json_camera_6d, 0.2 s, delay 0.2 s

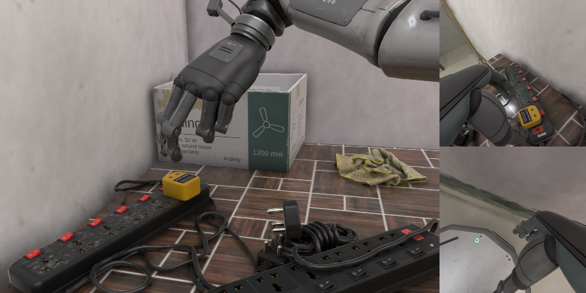R 1063 363 724, -42 89 -18, 23 30 93, 114, tips 18 -13 147, 25 124 148, 5 125 149, -15 125 145, -33 123 122. L -41 -9 603, -21 87 45, 57 -26 78, 69, tips 18 -13 148, 28 -100 149, 8 -100 149, -12 -48 75, -26 -47 67. Camera 1048, -3 -95 -30
{"right": {"position": [1.063, 0.363, 0.724], "rotation": [-0.877, -0.346, 0.333, 0.233, 0.300, 0.925], "gripper": 0.114, "thumb": [0.018, -0.013, 0.147], "index": [0.025, 0.124, 0.148], "middle": [0.005, 0.125, 0.149], "ring": [-0.015, 0.125, 0.145], "little": [-0.033, 0.123, 0.122]}, "left": {"position": [-0.041, -0.009, 0.603], "rotation": [-0.793, -0.419, 0.443, 0.572, -0.262, 0.777], "gripper": 0.069, "thumb": [0.018, -0.013, 0.148], "index": [0.028, -0.100, 0.149], "middle": [0.008, -0.100, 0.149], "ring": [-0.012, -0.048, 0.075], "little": [-0.026, -0.047, 0.067]}}

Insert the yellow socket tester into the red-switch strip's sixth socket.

{"right": {"position": [1.062, 0.363, 0.724], "rotation": [-0.877, -0.347, 0.332, 0.232, 0.300, 0.925], "gripper": 0.114, "thumb": [0.018, -0.013, 0.147], "index": [0.025, 0.124, 0.148], "middle": [0.005, 0.125, 0.149], "ring": [-0.015, 0.125, 0.145], "little": [-0.033, 0.123, 0.122]}, "left": {"position": [-0.011, -0.019, 0.583], "rotation": [-0.794, -0.414, 0.445, 0.573, -0.263, 0.777], "gripper": 0.073, "thumb": [0.018, -0.011, 0.148], "index": [0.028, -0.101, 0.149], "middle": [0.008, -0.101, 0.149], "ring": [-0.012, -0.048, 0.078], "little": [-0.026, -0.047, 0.070]}}
